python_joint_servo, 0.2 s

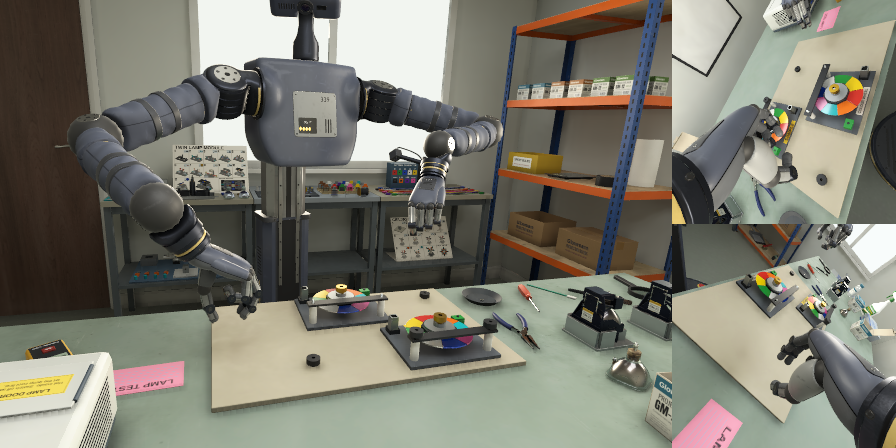R joints 49 62 -64 82 111 -69 -85, 478 -329 114, 0 0 -100, -2 100 0, 34, tips 15 23 124, 24 71 125, 6 71 125, -10 40 66, -22 39 60. L joints 66 59 -85 129 58 -54 23, 409 132 188, -4 5 -100, -62 78 7, 16, tips 17 -25 107, 17 -68 108, 6 -43 74, -10 -40 66, -22 -39 60. Torso joints 777. Base. Camera 1148 -489 444, -85 47 -24, 47 88 3
right.servo_j([0.849, 1.074, -1.122, 1.427, 1.937, -1.207, -1.485])
right.gripper.move(0.034)
right.move_thumb(0.015, 0.023, 0.124)
right.move_index(0.024, 0.071, 0.125)
right.move_middle(0.006, 0.071, 0.125)
right.move_ring(-0.010, 0.040, 0.066)
right.move_little(-0.022, 0.039, 0.060)
left.servo_j([1.148, 1.023, -1.489, 2.246, 1.006, -0.948, 0.407])
left.gripper.move(0.016)
left.move_thumb(0.017, -0.025, 0.107)
left.move_index(0.017, -0.068, 0.108)
left.move_middle(0.006, -0.043, 0.074)
left.move_ring(-0.010, -0.040, 0.066)
left.move_little(-0.022, -0.039, 0.060)
torso.move(0.777)
base.move(0.000, 0.000, 0.000)

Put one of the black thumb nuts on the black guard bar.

right.servo_j([0.888, 0.921, -1.160, 1.343, 1.881, -1.231, -1.521])
right.move_thumb(0.014, 0.023, 0.124)
right.move_middle(0.007, 0.072, 0.125)
right.move_little(-0.021, 0.039, 0.060)
left.servo_j([1.160, 1.231, -1.506, 2.193, 1.344, -0.780, -0.125])
left.gripper.move(0.017)
left.move_thumb(0.017, -0.024, 0.106)
left.move_index(0.017, -0.069, 0.108)
left.move_ring(-0.010, -0.040, 0.065)
left.move_little(-0.021, -0.039, 0.059)
